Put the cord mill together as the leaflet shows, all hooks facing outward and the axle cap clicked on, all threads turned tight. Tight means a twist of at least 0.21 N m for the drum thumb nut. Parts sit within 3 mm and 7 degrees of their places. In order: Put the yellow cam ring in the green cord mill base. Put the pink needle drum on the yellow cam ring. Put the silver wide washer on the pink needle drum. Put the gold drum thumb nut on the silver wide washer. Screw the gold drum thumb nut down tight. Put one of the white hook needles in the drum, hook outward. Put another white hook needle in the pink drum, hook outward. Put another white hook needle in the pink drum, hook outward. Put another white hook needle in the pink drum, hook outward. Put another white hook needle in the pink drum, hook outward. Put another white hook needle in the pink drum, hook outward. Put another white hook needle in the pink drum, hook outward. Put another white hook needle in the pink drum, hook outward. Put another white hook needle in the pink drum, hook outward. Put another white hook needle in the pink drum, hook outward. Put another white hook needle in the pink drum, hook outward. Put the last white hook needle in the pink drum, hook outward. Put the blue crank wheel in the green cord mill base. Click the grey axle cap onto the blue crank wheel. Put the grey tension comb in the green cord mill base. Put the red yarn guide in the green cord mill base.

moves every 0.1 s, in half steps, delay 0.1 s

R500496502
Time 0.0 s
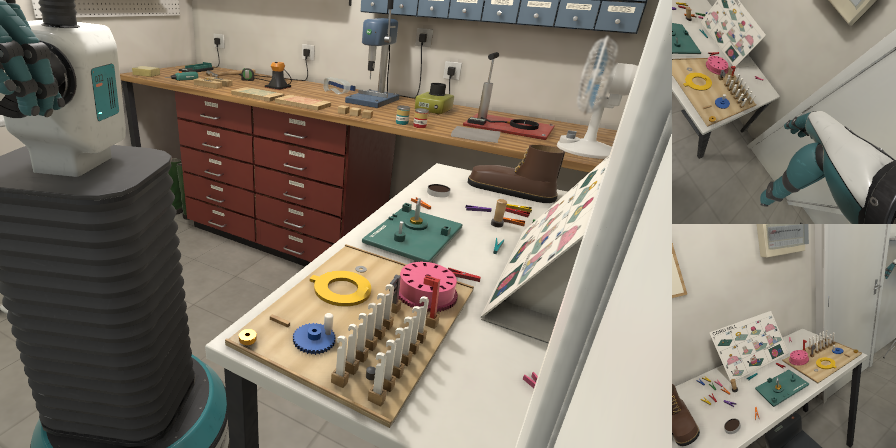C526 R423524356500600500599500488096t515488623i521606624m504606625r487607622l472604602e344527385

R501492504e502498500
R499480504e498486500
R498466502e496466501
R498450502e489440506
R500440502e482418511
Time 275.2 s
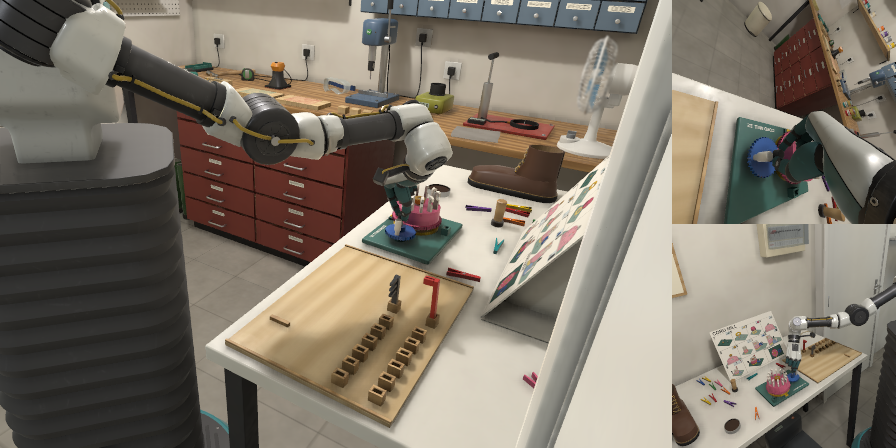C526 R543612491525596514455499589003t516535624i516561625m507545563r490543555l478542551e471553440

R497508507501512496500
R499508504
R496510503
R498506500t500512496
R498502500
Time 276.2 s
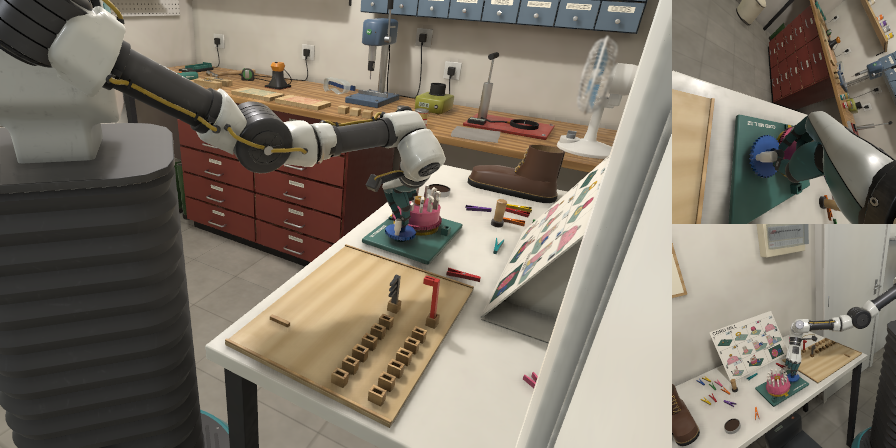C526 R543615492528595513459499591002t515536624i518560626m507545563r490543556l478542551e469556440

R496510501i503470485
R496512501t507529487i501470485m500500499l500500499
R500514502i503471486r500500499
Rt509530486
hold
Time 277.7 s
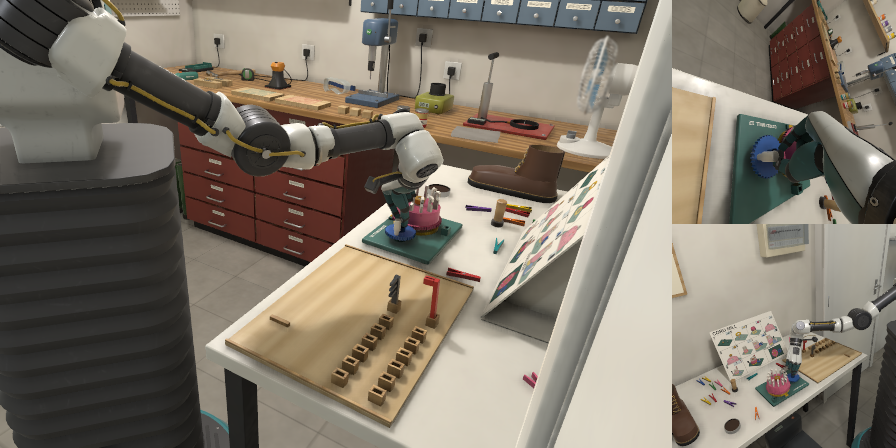C526 R543616492529595513459500591003t516535625i516560625m507545563r490543556l478541551e468557440

Rt500497500i500503500
Rt500495499i500505499
Rt499490499i499509499m500499505r500500503l500499504
Rt499492500i499507500m500499504r500499504l500499503
Rt500496500i500503500m500499508r500498507l501498506
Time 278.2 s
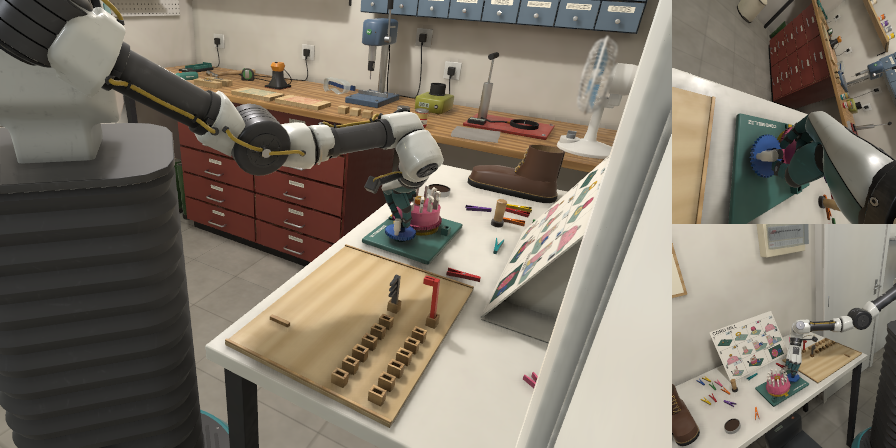C526 R543616492529595513459500591016t515525624i515569625m507544566r490542558l478541553e468557440

Rm500500506r500499504l501500503
R494498501m500500503r500501504l500500503
Rm500500502r500500502l500500502
Rm500500502r500500502
hold
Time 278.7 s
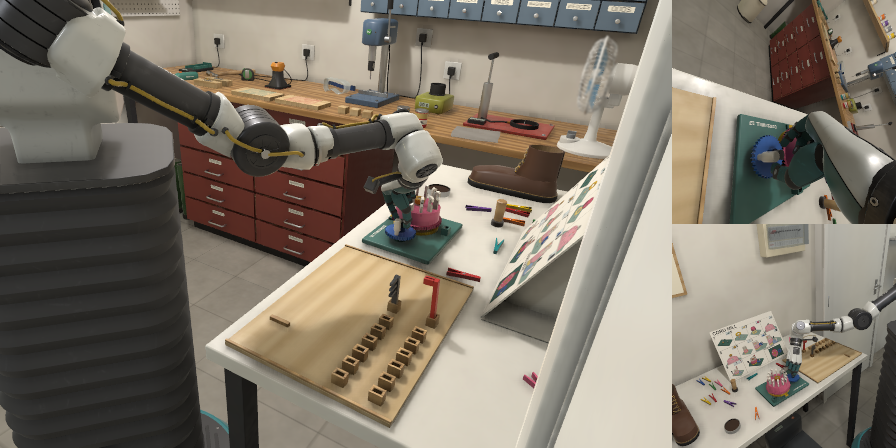C526 R543616492529595513459500591016t515525624i515569625m507543573r490541564l478540558e468557440

Rm500500502r500500501l501500501
Rr500499501
R498490500
R498478500r500499501l500499501
R496458501t500502500i500499500
R496434501500502500500t501512498i501489498m500500498r500500499l500500499
R494432477495514505500t500504500i500497500m499500500r501500500l501500500
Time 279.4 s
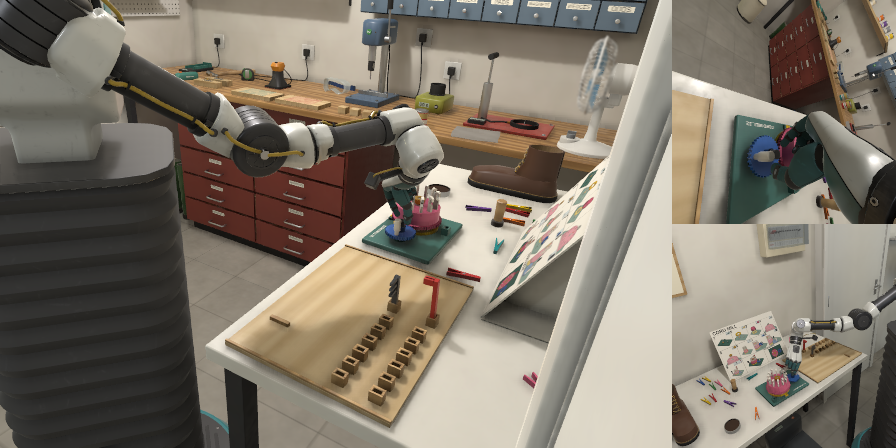C526 R543611492529595513459500591015t515526624i515568625m507543574r490540566l478539560e467559440

R491456437488532512500t501514497i501487497m500500498r500500498l501501498
R489484402483548519500t499495501i499504501m500500502r500500501l500500501
R489494390481556522500l500500501
R488496388480558522500i499507502
R486496389480558522500
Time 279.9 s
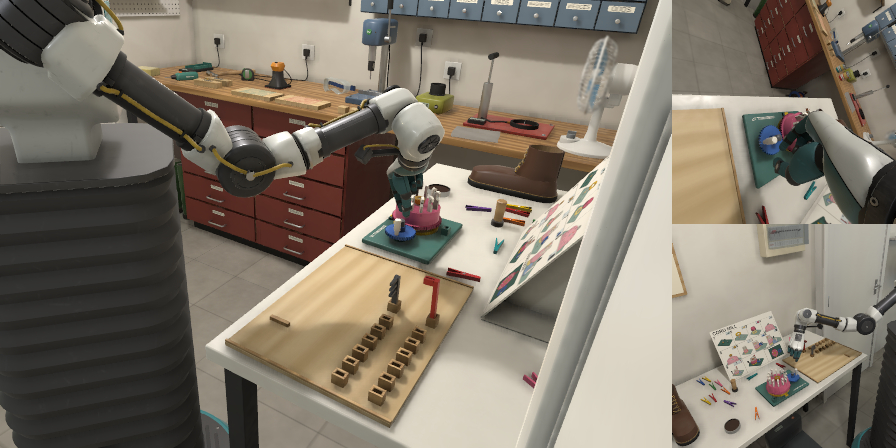C526 R541603472518598494492507599010t515530624i515565625m507543574r490540566l479539559e462569433

R484498389481558520500
R478498390481560518500
R474498389480562516500
R471496391482564513500
R467496394481564509500
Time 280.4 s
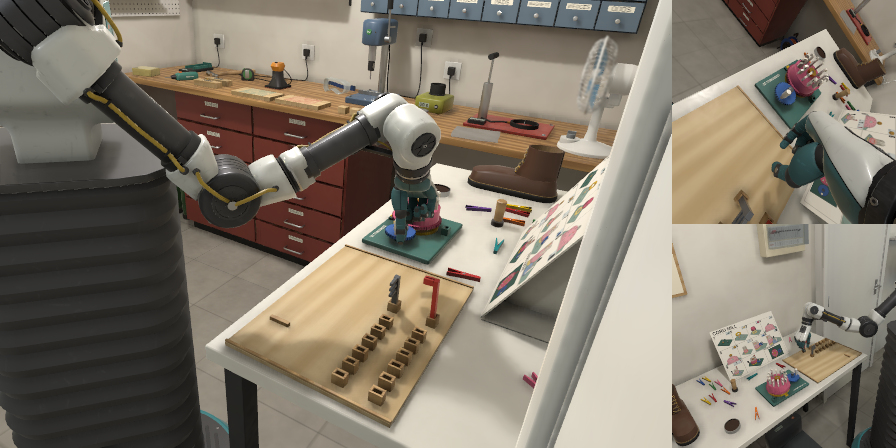C526 R535603443494597476539525589012t515527624i515566625m507543575r490540566l479539560e457577421

R465498396483564507500
R464498399483564505500
R462498401484564501500
R461496405485564497500
R459496408485564495500
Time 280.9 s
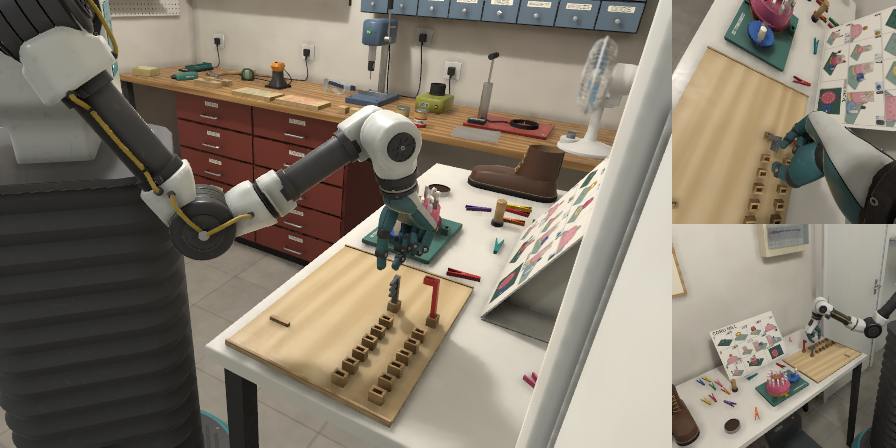C526 R526603417475593472578536550012t515527624i515566625m507543575r490540566l479539560e449584407

R458496412486564492500
R456498414486564488500
R455496419487564484500
R456496423488562480500
R454496427490560477500
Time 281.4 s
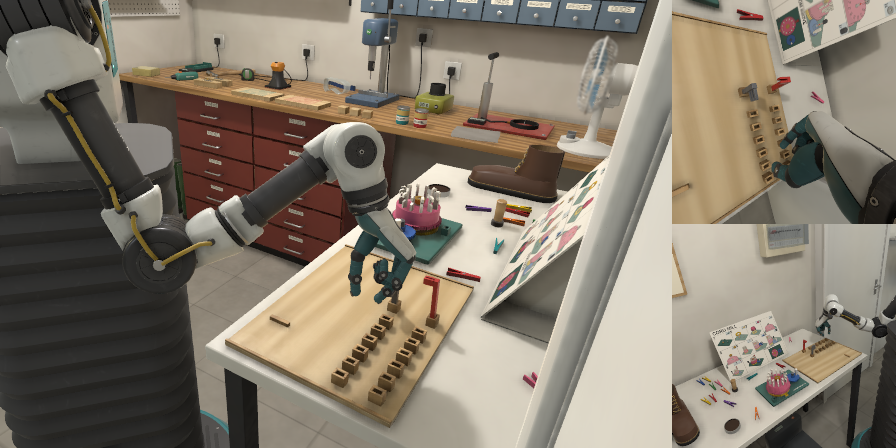C526 R515603395470593478595530497012t515527624i515566625m507543575r490540566l479539560e437588391

R455496429491560473500
R456496437491556471500
R459496440491554471500
R465498453492544477500
R476498468495532483500
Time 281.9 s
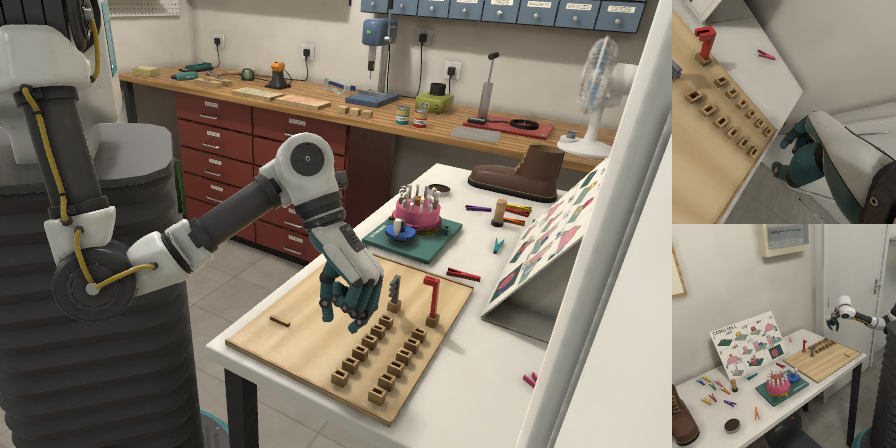C526 R505603379483597483586506450012t515527624i515566625m507543575r490540566l479539560e422589378

R487498482496518491500
R495496493497508496500
hold
R501498504500500500500
hold
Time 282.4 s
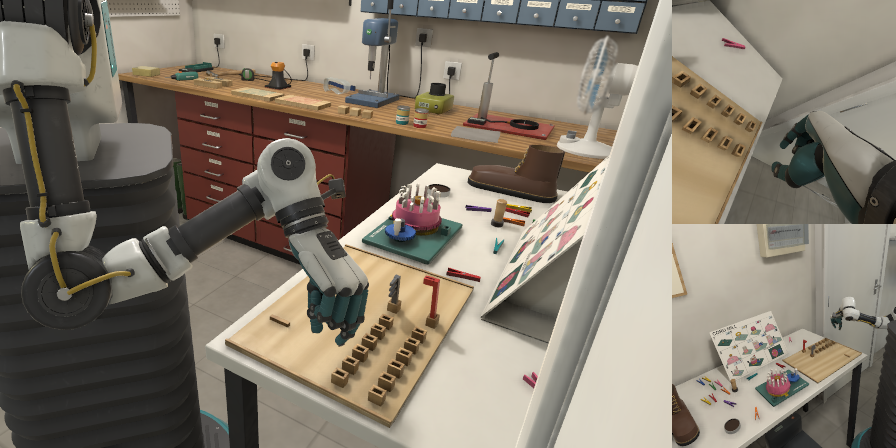C526 R503603375487598482580500440012t515527624i515566625m507543575r490540566l479539560e420588376

hold
hold
hold
R501498504
R503498504
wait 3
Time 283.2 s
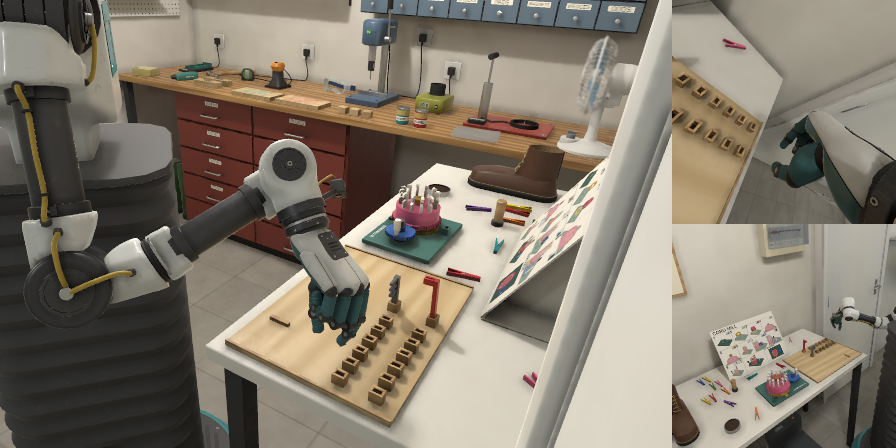C526 R503603375487598483580500440012t515527624i515566625m507543575r490540566l479539560e420588376

B503502501
B510508505
B521517509
B531526514
B540533518
R506498513 B544538520
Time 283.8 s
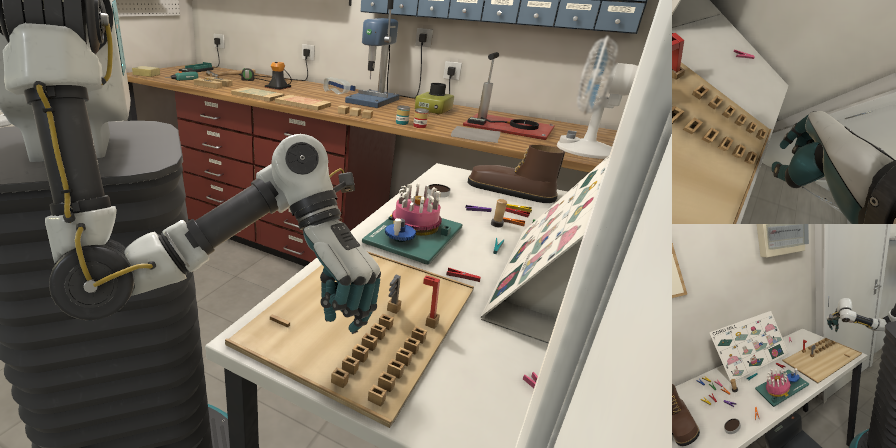C526 R511603388488598482582500443012t515527624i515566625m507543575r490540566l479539560e431589392

B546539520
B544537519
B538532517
B530525514
B520516510
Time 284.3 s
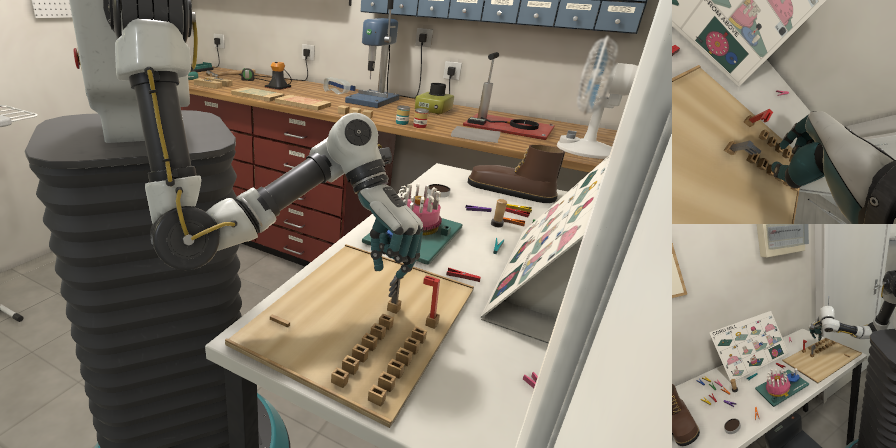C526 R530603422489598481585500448012t515527624i515566625m507543575r490540566l479539560e448588415

hold
hold
hold
hold
hold
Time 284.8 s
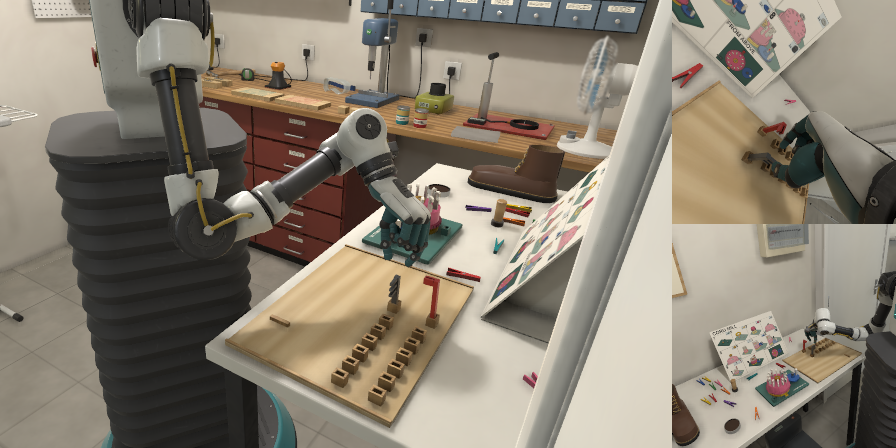C526 R532603426489598481586500449012t515527624i515566625m507543575r490540566l479539560e450588418

hold
hold
hold
hold
hold
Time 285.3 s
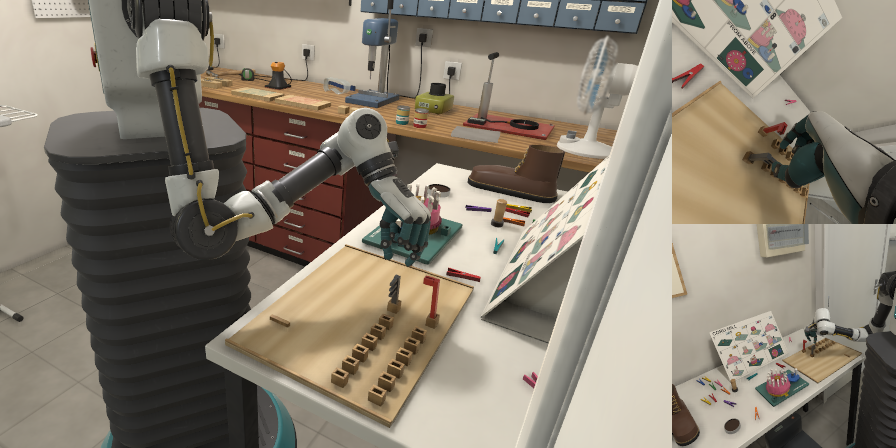C526 R533603427489598481586500449012t515527624i515566625m507543575r490540566l479539560e450588419

hold
R498506500
R498518498502498500500
R498534498
R498542500
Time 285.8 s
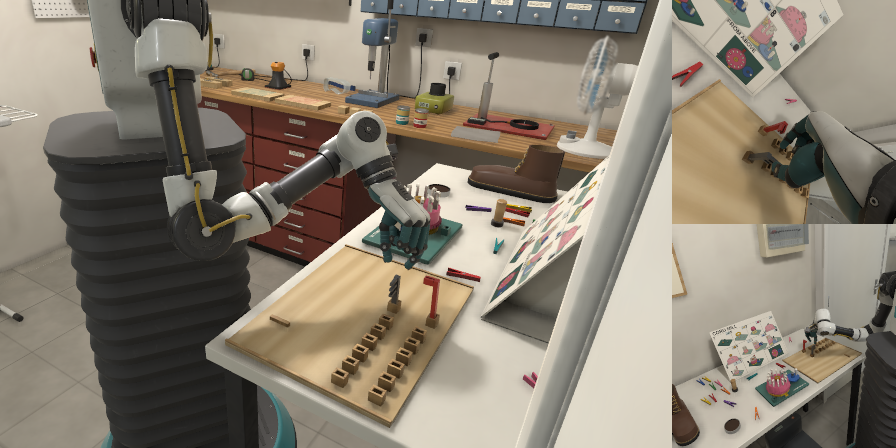C526 R532606426490598482587500450012t515527624i515566625m507543575r490540566l479539560e448588417

R498538502
R500526502t500505500i500495500
R500512502
R501504504i500495500
Rt500504500i500495500
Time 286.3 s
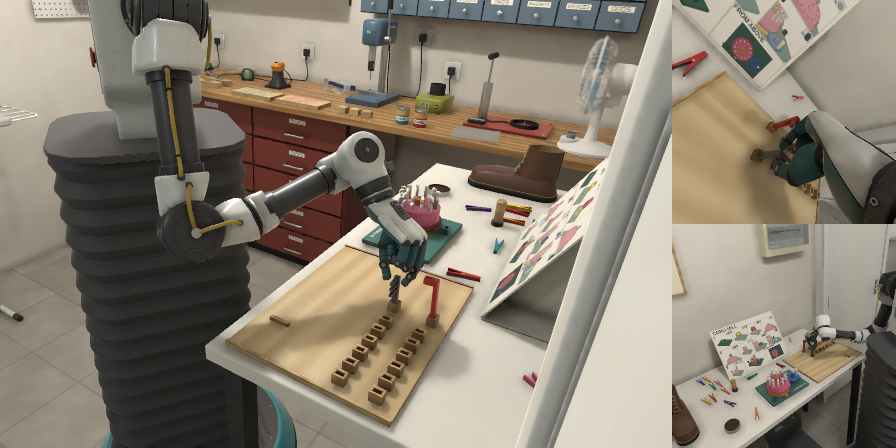C526 R532613426490598482587500450006t515531624i515562625m507543575r490540566l479539560e445589418

Rt500504500i500495500
Rt500504500i500495500
Rt500504500i501494500
Rt501502499i501497499
Rt501507498i501492497m500500498r500500498l500500498
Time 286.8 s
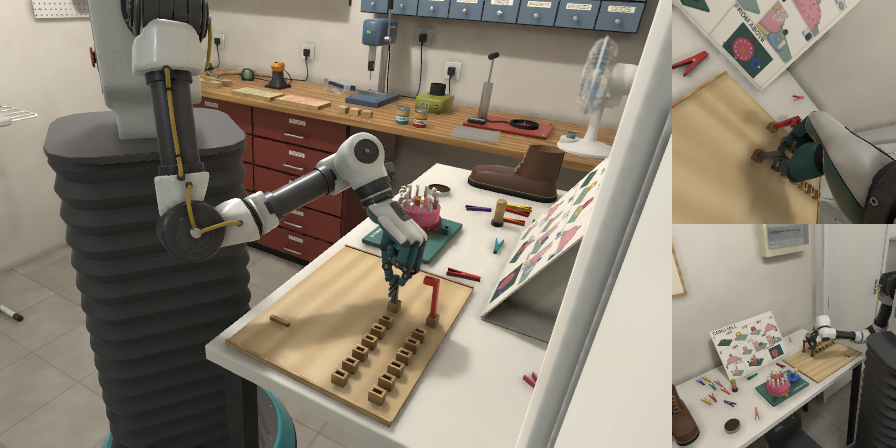C526 R532613426490598482587500450000t515535625i516557626m507543575r490540566l479539560e445589418

Rt501513495i502487494m500500497r500500497
R498492502t501514495i502486494m500500497l501500497
R498480502t501515495m500500497r500500497l501501497
R500458502m500500497r500500497
R500432502i502487495m500500497r500500497l501500498
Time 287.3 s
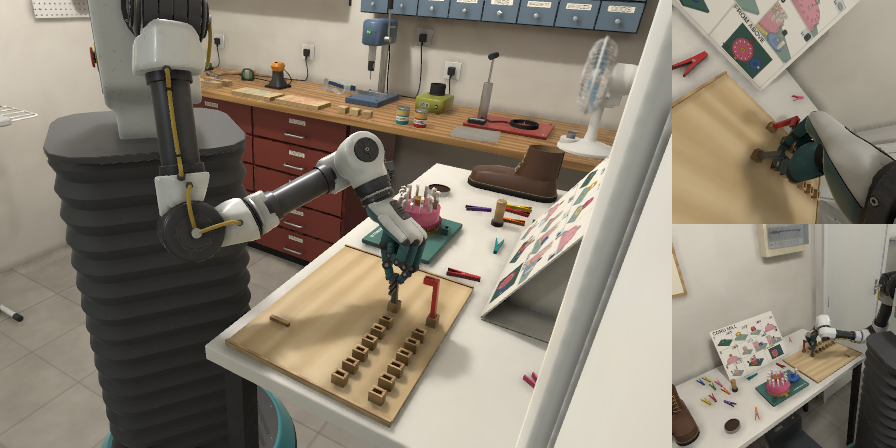C526 R532611426490598482587500450000t515536624i516555625m507544571r490540562l479540556e446589417

R501410504m500500497r500500497l500500498
R502392510500496500500
R508398531500484500500t502514495m500500497r500501497l500500498
R517422564498462500500
R525456593498446500500m500500497r500501498l500501498
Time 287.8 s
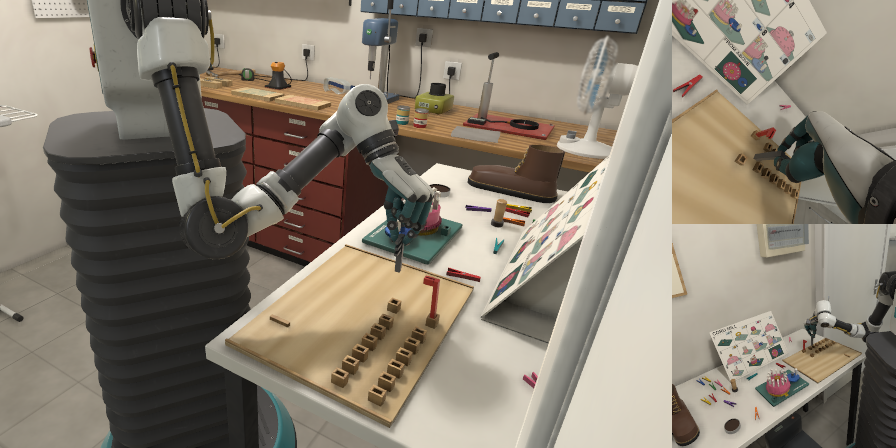C526 R533589429491598482590500456000t514536624i516556625m507544567r490540558l479540553e458587422

R530480610498436498500
R530494612500432498500
R532498610500432498500m500501498r499501499l500501499
R531500608500432498500
R530500610500432498500
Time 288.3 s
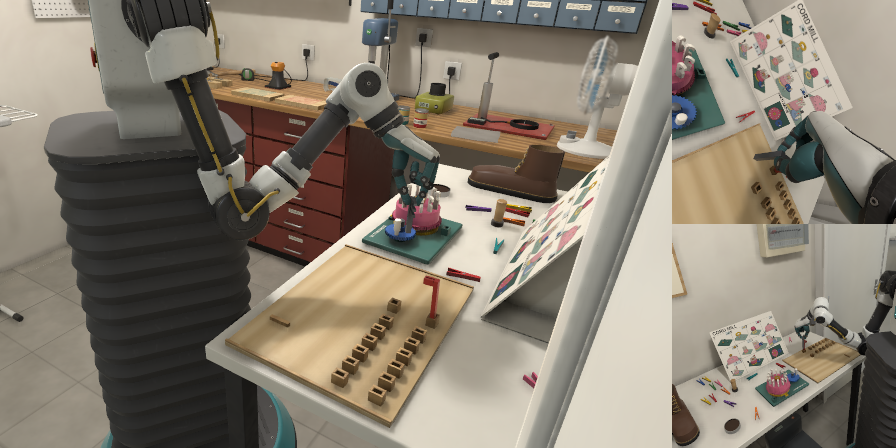C526 R542585456503598479599499510000t514536624i516556625m507544564r490542557l478541551e460590450

R529500609500432498500t503514496r500502499
R530498610500432498500
R529498609500432498500
R529498605500432498500
R523498597500432498500
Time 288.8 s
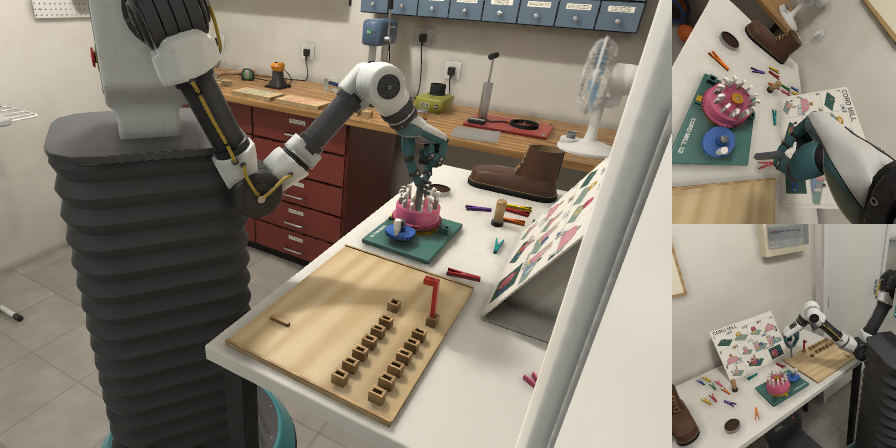C526 R550585483516597483577498563000t515536624i516556625m507545563r490543556l478542551e466586465

R518498588500432500500
R510498579500432500500
R504500570500432500500
R499500561502432498500
R496498556502432498500
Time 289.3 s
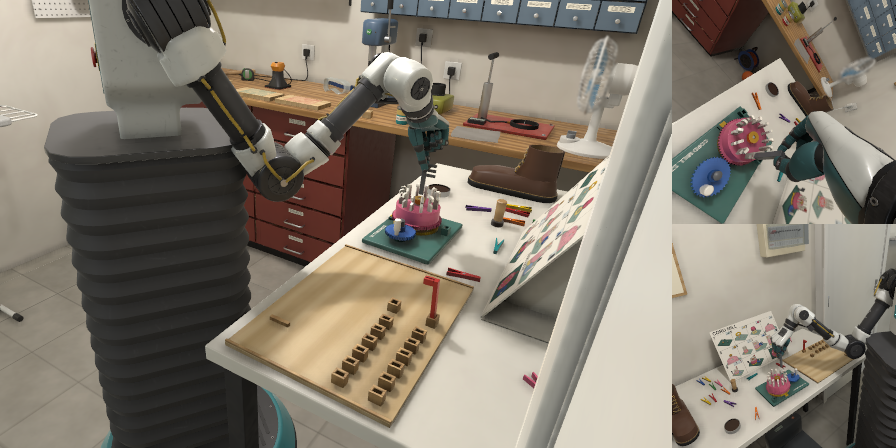C526 R555585504524597494529499596000t515536624i516556625m507545563r490543556l478542551e475580469

R493498552500432500500
R493498552498432500500
R493498552500432500500
R491498552500432500500
R491500550500432500500
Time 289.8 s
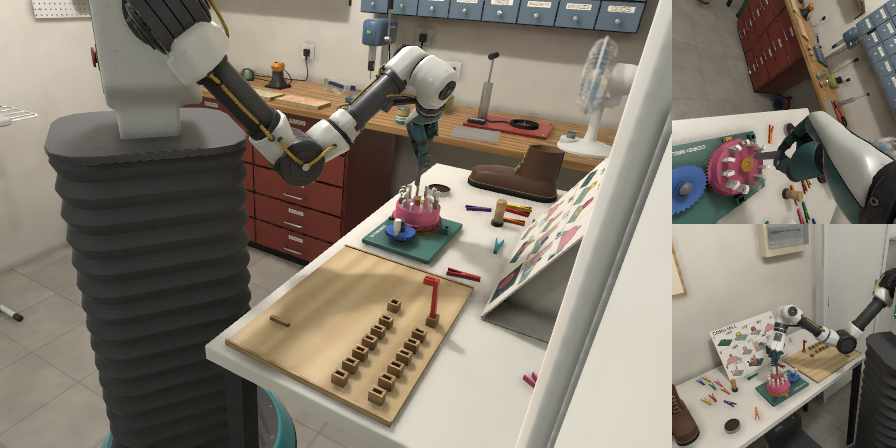C526 R554586518524597508471499596000t515536624i516556625m507545563r490543556l478542551e486571473

R493500552500432498500
R493512552500434498500
R495530550500436498500
R494552544500444500500
R495570531500460498500
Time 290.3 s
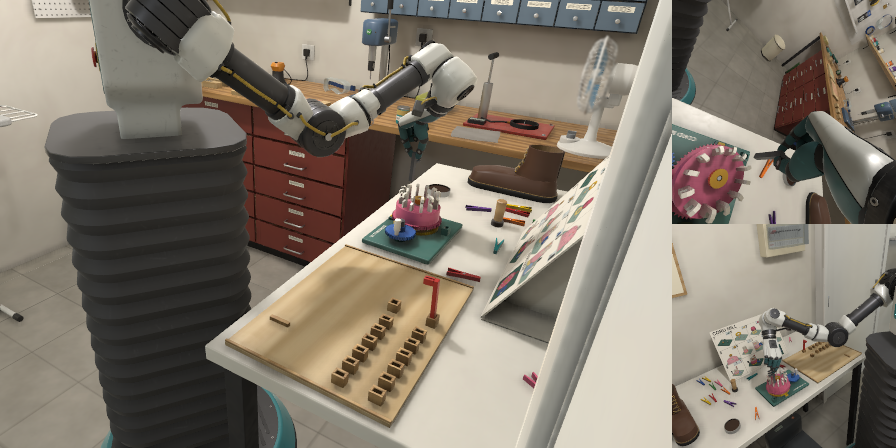C526 R553590531516597519424500565000t515536624i516556625m507545563r490543556l478542551e494557483

R495574517500478498500
R495558505
R496530501
R498510498500500500500
R498500500
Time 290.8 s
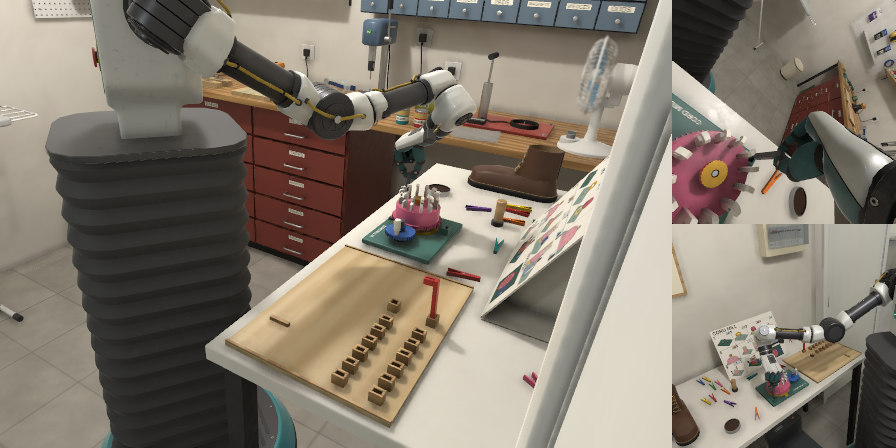C526 R552604534514597521415500553000t515536624i516556625m507545563r490543556l478542551e496554484

hold
hold
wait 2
R496496501
R494496499
hold
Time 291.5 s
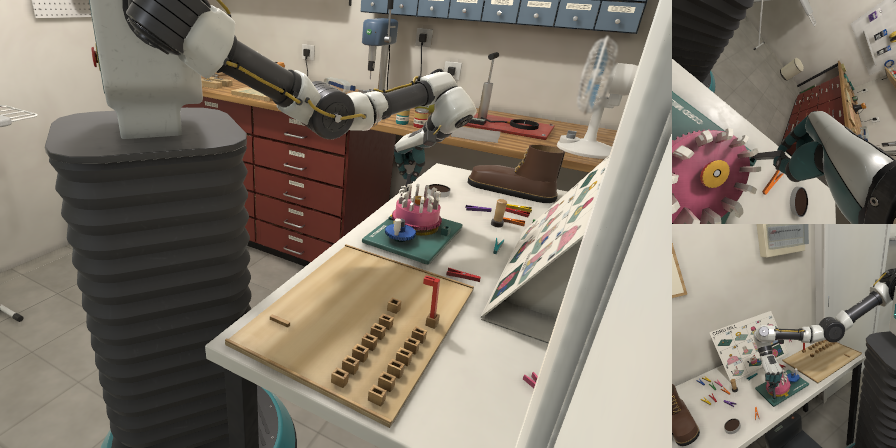C526 R552604534514597521415500553000t515536624i516556625m507545563r490543556l478542551e496554484

R496496501
hold
hold
R500498500500508498500
R502502502500514498500
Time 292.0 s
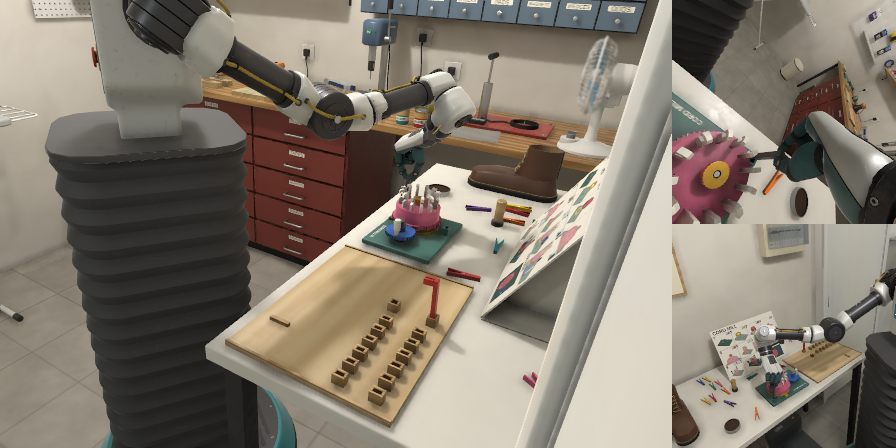C526 R552604534514597521416500555000t515536624i516556625m507545563r490543556l478542551e495554484

R502506500500514498500
R500510500498510498500
R500510500
R498510502
R498506500
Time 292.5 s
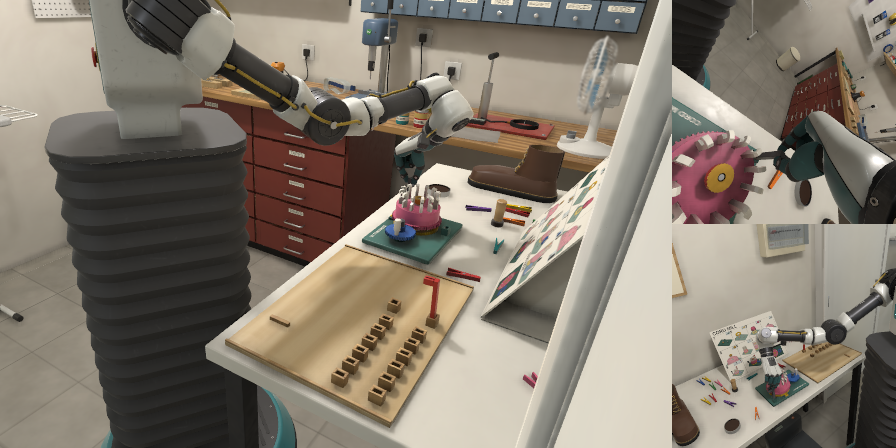C526 R553607534517597519421502561000t515536624i516556625m507545563r490543556l478542551e494556483

R496502501
R496500501
hold
hold
hold
R496502501
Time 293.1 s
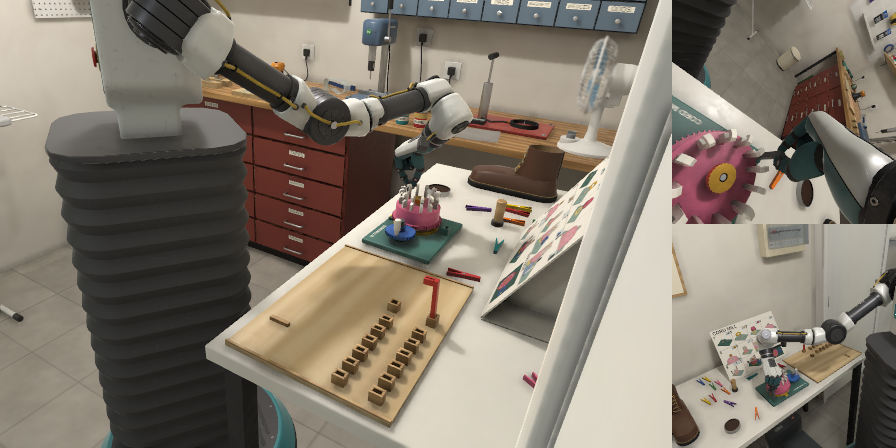C526 R553608534517597519421502561000t515536624i516556625m507545563r490543556l478542551e494556483

R496508501
R496512501
R498510500t502511496i502490497
R498506500t500504499i500497499
Rt500499500i500501500
